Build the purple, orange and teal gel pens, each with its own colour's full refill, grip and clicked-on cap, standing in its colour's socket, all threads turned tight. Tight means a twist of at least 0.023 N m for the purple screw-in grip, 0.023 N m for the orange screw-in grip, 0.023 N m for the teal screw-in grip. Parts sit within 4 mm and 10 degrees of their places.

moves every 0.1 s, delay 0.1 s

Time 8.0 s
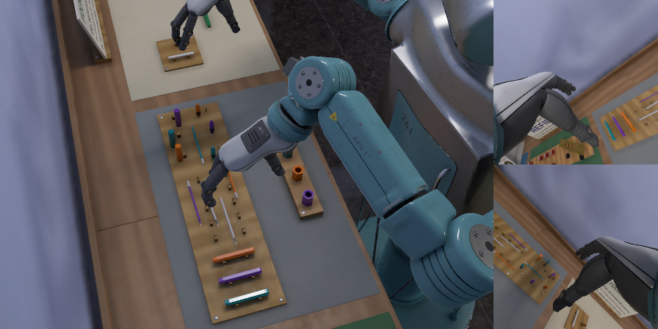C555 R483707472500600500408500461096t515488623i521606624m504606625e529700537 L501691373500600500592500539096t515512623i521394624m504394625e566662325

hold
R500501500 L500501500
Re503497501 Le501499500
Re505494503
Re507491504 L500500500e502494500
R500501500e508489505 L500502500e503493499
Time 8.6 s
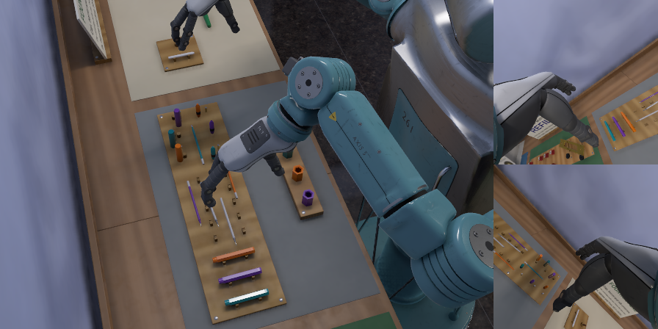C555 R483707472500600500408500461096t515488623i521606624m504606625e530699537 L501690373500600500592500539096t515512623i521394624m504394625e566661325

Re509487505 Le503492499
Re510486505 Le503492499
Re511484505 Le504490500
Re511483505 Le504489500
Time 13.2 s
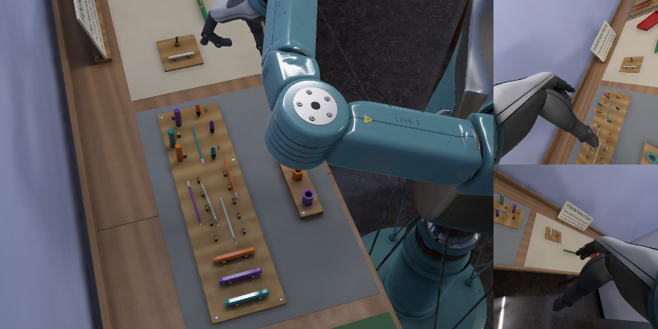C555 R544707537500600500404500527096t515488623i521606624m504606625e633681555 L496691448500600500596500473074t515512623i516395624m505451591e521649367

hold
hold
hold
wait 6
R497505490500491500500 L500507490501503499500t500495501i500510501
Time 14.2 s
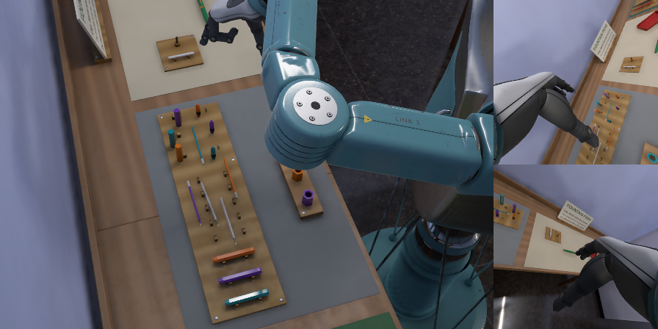C555 R544707537500600500404500527096t515488623i521606624m504606625e633681555 L496691448500600500596500473072t515512623i515395624m507456575e520649367

R494510478500481500500 L500514478503507497500t500490502i500516502
R491515467500471500500 L500523465505510496500t500488501i500516501
R490518461500465500500 L500528457505513495500t500487500i500513500
R490521458500462500500 L500532453506515494500t500490500i500512500
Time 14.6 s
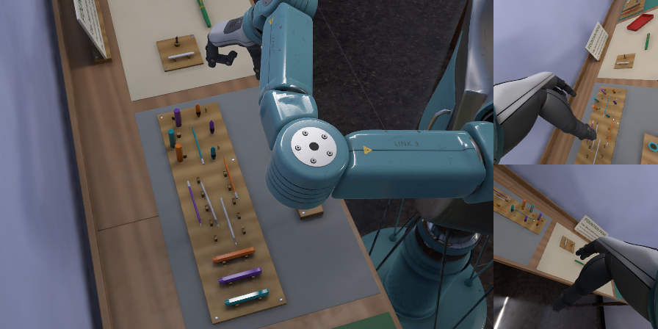C555 R541712527501600500400501496096t515488623i521606624m504606625e630685554 L496698437504600504593498462053t515502625i515411625m507456575e520654355

R489521457500461500500 L500533451506516493500t500489500i500512500e520523438
R489520458500462501500 L500534449506516493500t500488500i500505500e526520441
R490518461500464501500 L500533449506515493500t500489500i500505500e529518448
R493514469500472500500 L500533450506515493500t500491500i500504500e530517456
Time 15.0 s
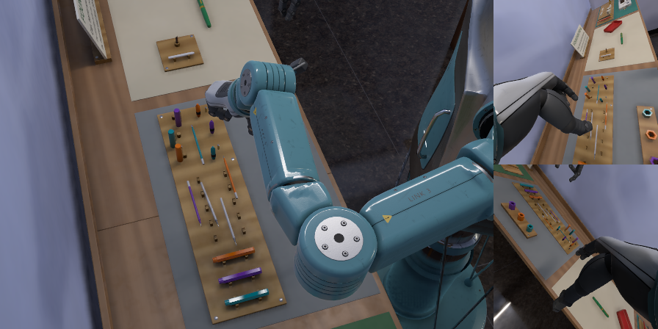C555 R537721509500600500418500443096t515488623i521606624m504606625e620695550 L497712416516598511581494441034t515488625i515422625m507456575e528664329

R495510478500480500500 L500534450506516493500i501511499m500500498e529514464
R497506489500489500500 L500534450507516494500t500501500i500501500m500500499
L500534450507516494500t500500499i500501500
R500500500 L499534450506516494500t500499500i499496501
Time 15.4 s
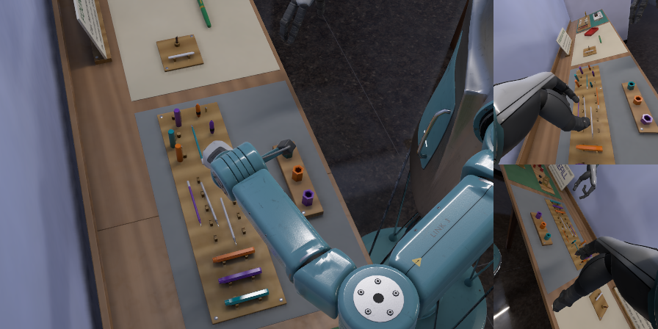C555 R535725501500600500435500424096t515488623i521606624m504606625e611700545 L497726395528595516565493424026t515483625i516428625m507456574e541670313

L500534451506516494500
L500534451506516494500i500499500
L500534452506517494500
L501535455506516494500
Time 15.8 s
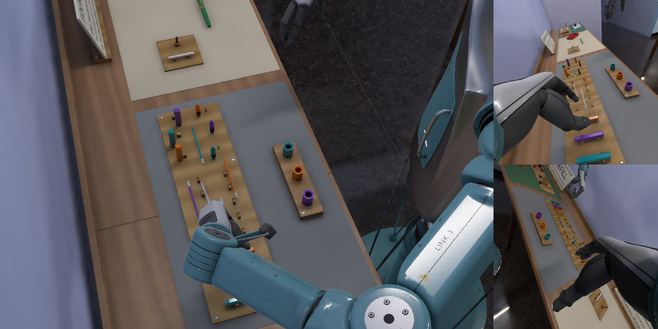C555 R535725501500600500434500424096t515488623i521606624m504606625e611700545 L497741374540590516546496411025t515481625i515426626m507456574e546676309

L500536461505513495500
L500537471503509497500
L500536482502506498500
R500500500 L500531491e490515518
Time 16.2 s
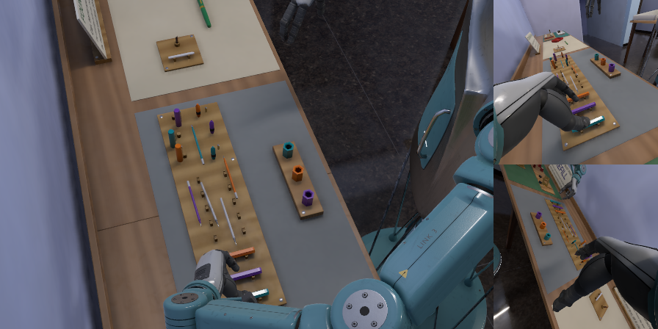C555 R535725501500600500434500425096t515488623i521606624m504606625e611700545 L498756359549586515530500405025t515481625i515426625m507456574e542685315

L500524497499502500500
L499513499
hold
hold
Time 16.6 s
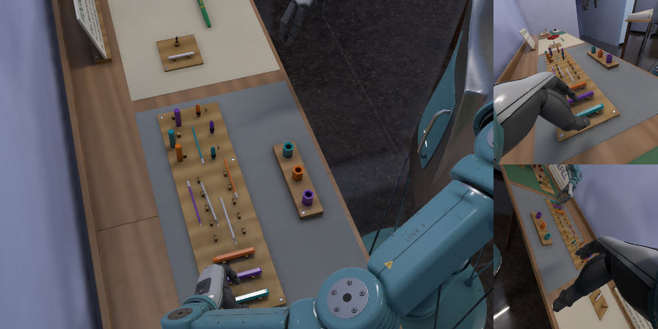C555 R535725501500600500434500425096t515488623i521606624m504606625e611700545 L498764357550586514527500404025t515481625i515426625m507456574e539691321

hold
L500505500t500494500i500505500
L500511500500499500500
L501513500i500505500
L501512500t500495500i500505500
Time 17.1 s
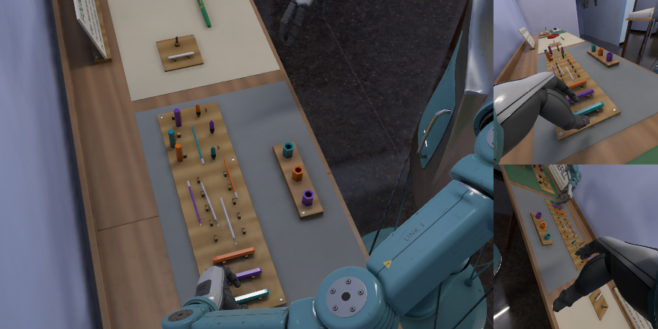C555 R535725501500600500434500425096t515488623i521606624m504606625e611700545 L498766357550586514528500404020t516477625i515429625m507456574e539692322

L500510500t500495500i500505500
L499507501t500495500i500505500
Lt500495500i500505500
L500501500t499495500i500505500
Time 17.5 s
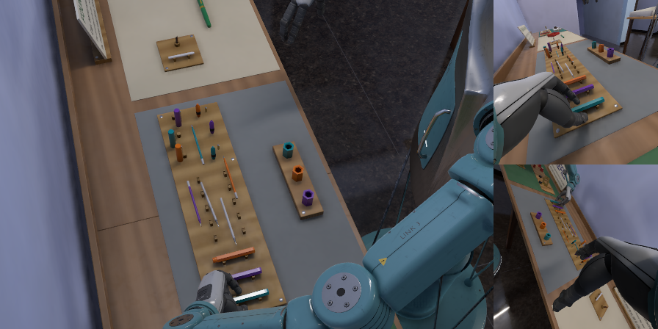C555 R535725501500600500434500425096t515488623i521606624m504606625e611700545 L498770357550586515528500404011t516472625i516435626m507456574e538695325

Lt499495500i500505500
Lt499495500i500506500
Lt500495500i501506500
Lt500498499i500502499
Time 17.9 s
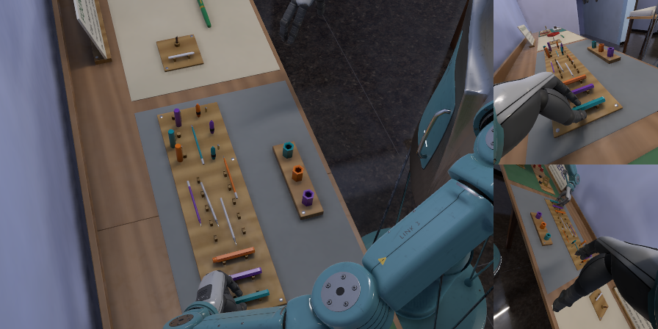C555 R535725501500600500434500425096t515488623i521606624m504606625e611700545 L498771358549586514528500404004t515467625i516440626m507456574e538695325

Lt501494498i501505498m500500499
Lt501490496i501509496m500500497
Lt501489496i502511496
Lm500500497
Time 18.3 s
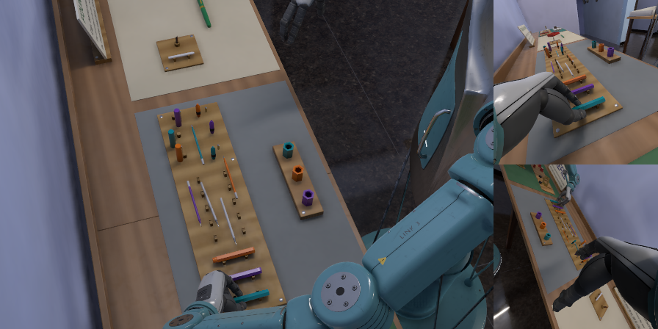C555 R535725501500600500434500425096t515488623i521606624m504606625e611700545 L498771357549586514528500404001t515465624i516441625m507456573e538695325

L500498500m500500497
L501490502500500501500m500500497
L502480507501502504500t500491498m500500497
L506478520502505511500
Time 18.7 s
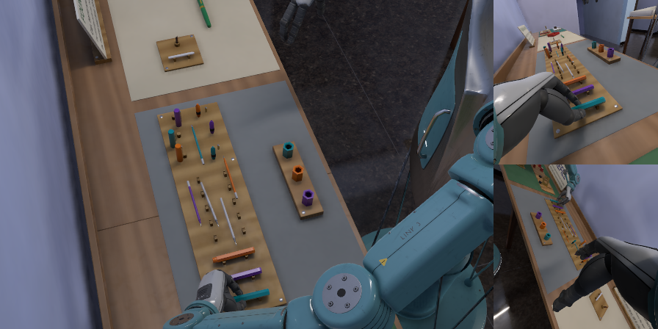C555 R535725501500600500434500425096t515488623i521606624m504606625e611700545 L498769358549586514528500404000t515464624i516442625m507456569e539694323

L510480534503508518500m500500497
L514481545504510523500e515482476
L517479552504512527500
L518479555505513529500t501491497m500500497
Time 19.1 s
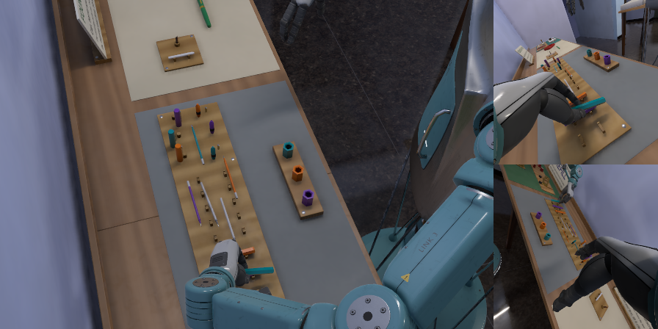C555 R535725501500600500434500425096t515488623i521606624m504606625e611700545 L501761370529595513517509402000t515464624i516442625m507456566e545686313

L518479556506513529500
L518480556505513529500
L518481556505513529500e493497505
L518481554505513528500
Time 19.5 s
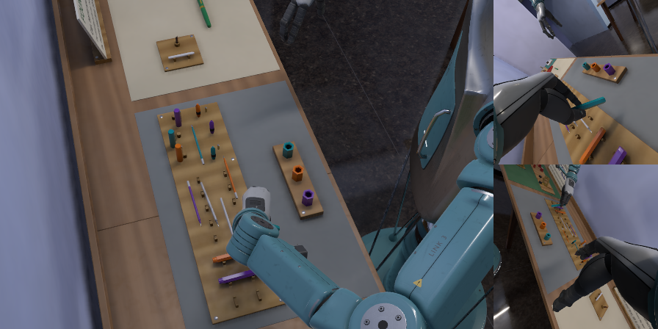C555 R535725501500600500434500425096t515488623i521606624m504606625e611700545 L507753394490598517492516402000t515464624i516442625m507456563e547683309

L517483552505513527500
L517483551505513527500e493522516
L517483552505513528500e496534521
L515485551505512529500
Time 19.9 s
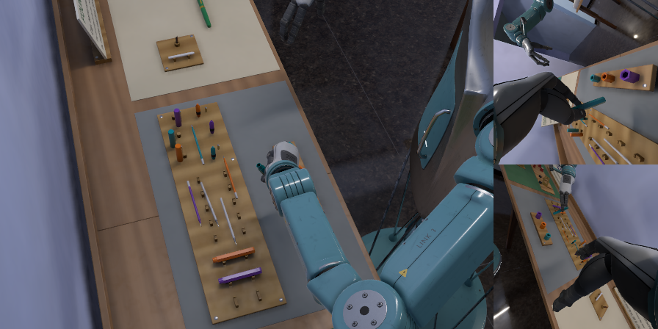C555 R535725501500600500434500425096t515488623i521606624m504606625e611700545 L513744417457585529467515407000t515464624i516442625m507456563e543687315

L514489549505511527500
L514496540504509522500
L514504529503506516500
L513511519502504510500
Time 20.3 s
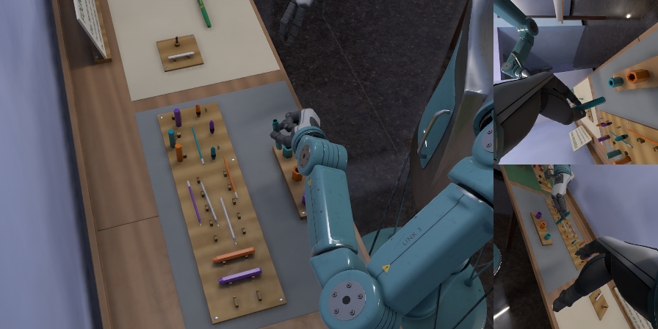C555 R535725501500600500434500425096t515488623i521606624m504606625e611700545 L519739438435562543449505414000t515464624i516442625m507456563e542702326

L513517513501503506500
L513520510500502504500
L512520506
L508515503
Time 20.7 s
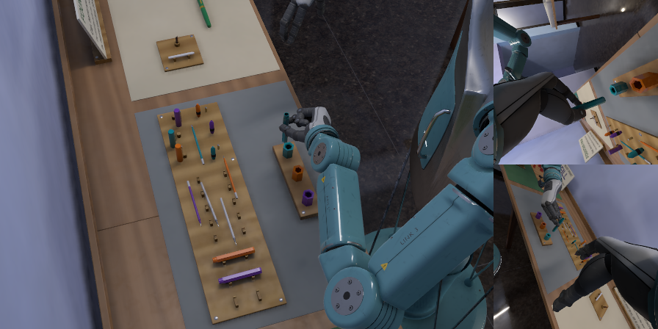C555 R535725501500600500434500425096t515488623i521606624m504606625e611700545 L524745445430554547444501417000t515464624i516442625m507456563e546711331

L504507501
hold
hold
hold
L499501499501501500500
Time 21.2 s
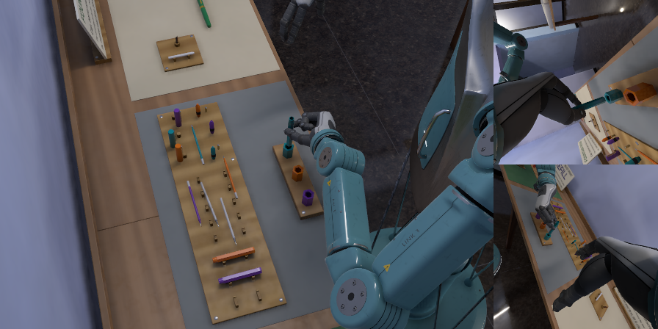C555 R535725501500600500434500425096t515488623i521606624m504606625e611700545 L527749446430554547444500417000t515464624i516442625m507456563e548714332

L499503499502502500500
L499504499502502500500
L499504499502502500500
L499506499
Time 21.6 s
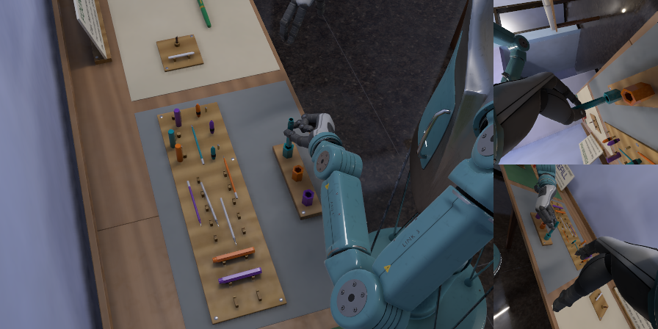C555 R535725501500600500434500425096t515488623i521606624m504606625e611700545 L527750445431553550443502418000t515464624i516442625m507456563e548713332

L500509500
L501512500
L500514500
L500514500
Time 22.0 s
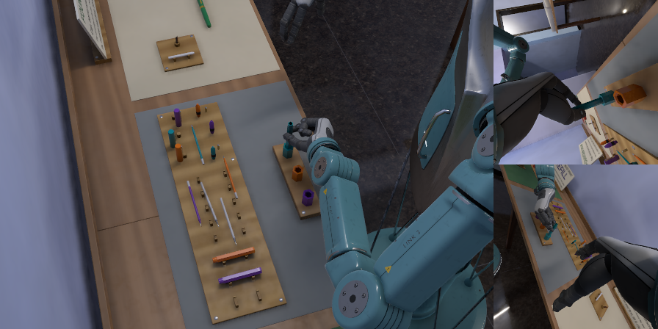C555 R535725501500600500434500425096t515488623i521606624m504606625e611700545 L526753445432552551442503419000t515464624i516442625m507456563e549714331

L500513500
hold
L500502500
L500500500
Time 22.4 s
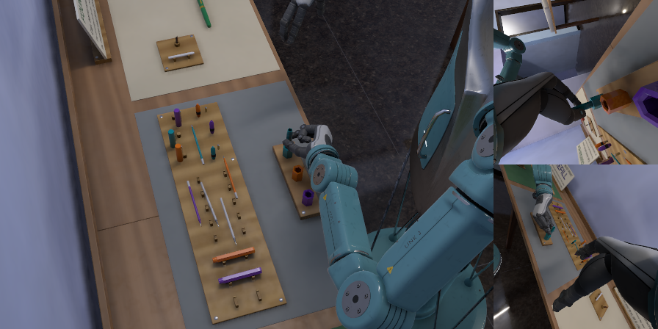C555 R535725501500600500434500425096t515488623i521606624m504606625e611700545 L526758445432552551442503419000t515464624i516442625m507456563e551716332

hold
Lt501493498i501508498m500499500
Lt500498499i500503499m500499500
Lt500501500i500499500m500501500
Lt500501500m500501500
Lt500502500i500498500
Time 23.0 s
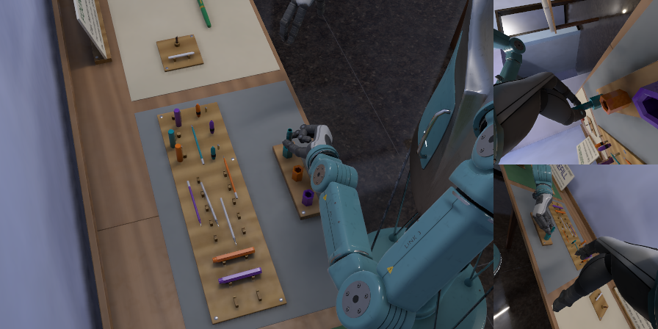C555 R535725501500600500434500425096t515488623i521606624m504606625e611700545 L527758445432552551442503419002t515465624i516441625m507455563e551716332

Lt500502500i500498500
Lt500506500i500494500m500500502
Lt500511500i499489500
Lt500513500i499488500m499501506
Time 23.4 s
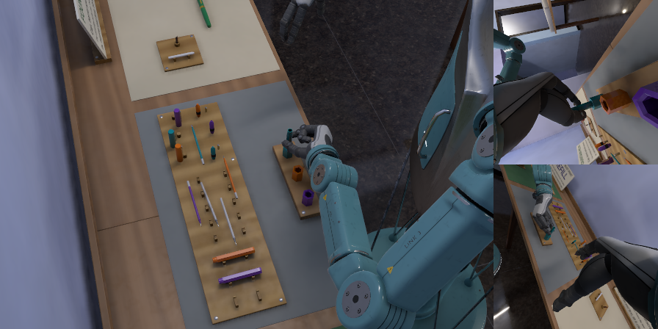C555 R535725501500600500434500425096t515488623i521606624m504606625e611700545 L526758445432552551442503419006t515468624i516438625m507456563e551716332

Lm499500506
Li500496500m500500506
Lm500500506
Lm500500504
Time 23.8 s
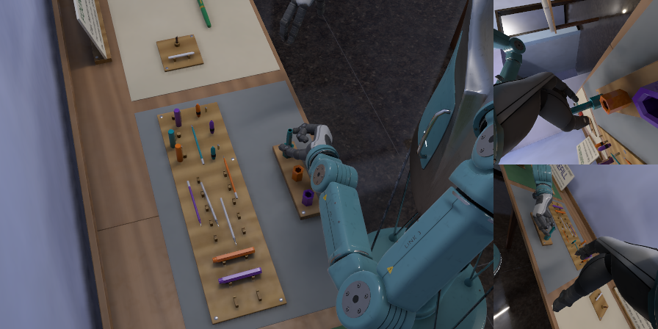C555 R535725501500600500434500425096t515488623i521606624m504606625e611700545 L526758445432552551442503419024t515480624i515426626m506457570e551716332

hold
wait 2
L501499499
L509496493
L517491486
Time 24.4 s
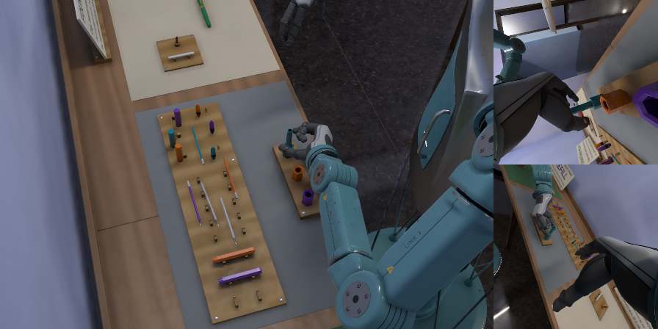C555 R535725501500600500434500425096t515488623i521606624m504606625e611700545 L527758445432552551442503419024t515481624i515426626m506457574e551716332

L516486481498498496500
L507481479496494490500
L491477478493490482500
L479475477491487476500
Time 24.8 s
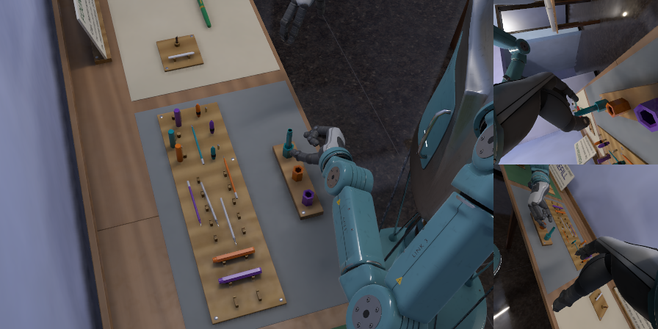C555 R535725501500600500434500425096t515488623i521606624m504606625e611700545 L532753438433558547445505416024t515481624i515426626m506457574e553713325

L473473477490485473500
L472473477490485472500
L471473477490485472500
L471474476490484472500
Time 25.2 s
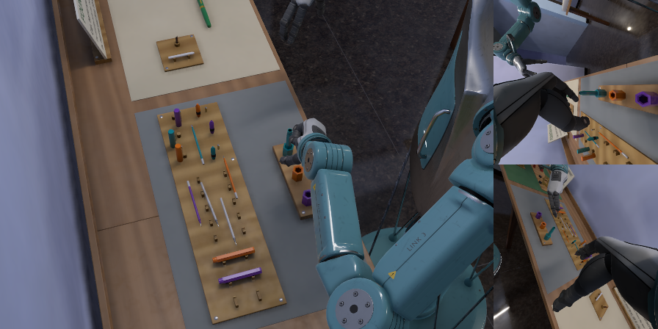C555 R535725501500600500434500425096t515488623i521606624m504606625e611700545 L523743427453585525466509406024t515481624i515426626m506457574e543698322

L472479475491485472500
L473486473493486472500
L473496470495486474500
L473507466496487476500
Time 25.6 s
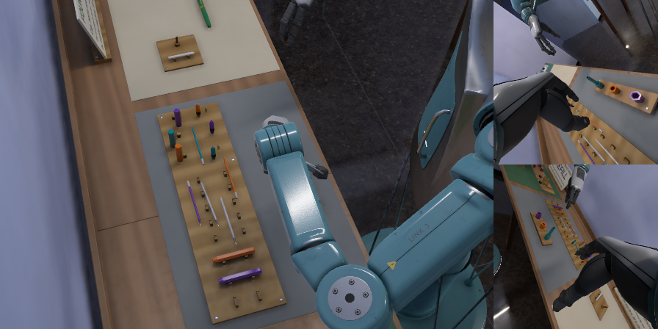C555 R535725501500600500434500425096t515488623i521606624m504606625e611700545 L512734415488599506491505401024t515481624i515426626m506457574e538688322

L474521462498488477500
L474531459501489478500
L474537457502489479500
L474539457502489480500
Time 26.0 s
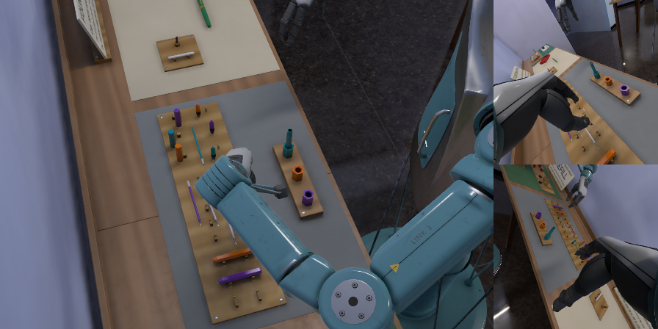C555 R535725501500600500434500425096t515488623i521606624m504606625e611700545 L502742399522597504510502401024t515481624i515426626m506457574e539689321

L476539460502489482500
L480537466502491485500
L488531478501494490500
L495524490
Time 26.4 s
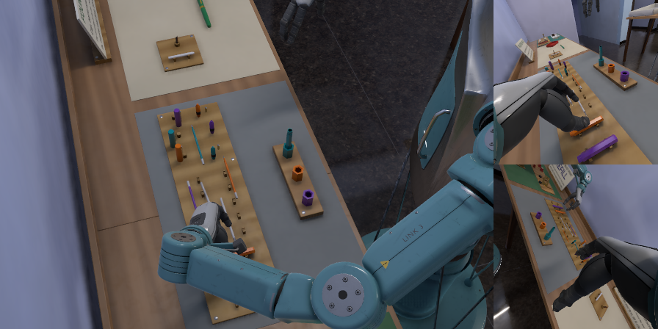C555 R535725501500600500434500425096t515488623i521606624m504606625e611700545 L493757383546588513525502403024t515481624i515426626m506457574e537696328

L498514496499499499500
hold
hold
hold
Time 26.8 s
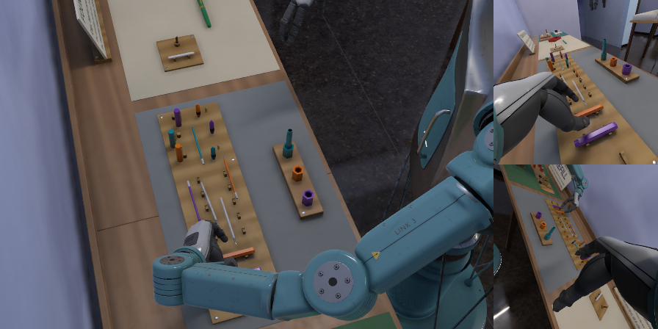C555 R535725501500600500434500425096t515488623i521606624m504606625e611700545 L492764380550586515528501404024t515481624i515426626m506457574e536699333

hold
L500506500499500500500t500497500i500503500
L500513500t500495500i500506500
L501515500
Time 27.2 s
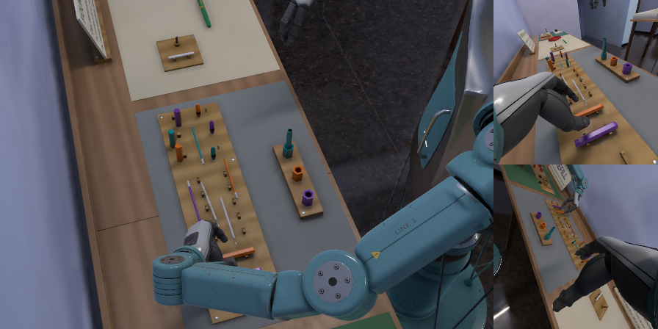C555 R535725501500600500434500425096t515488623i521606624m504606625e611700545 L492764380549586514528500404024t515480624i515426626m506457574e535699334

L501514500t500496500i500506500
L500511500t500497500i500506500
L499508500t500497500i500506500
Lt500497500i500506500
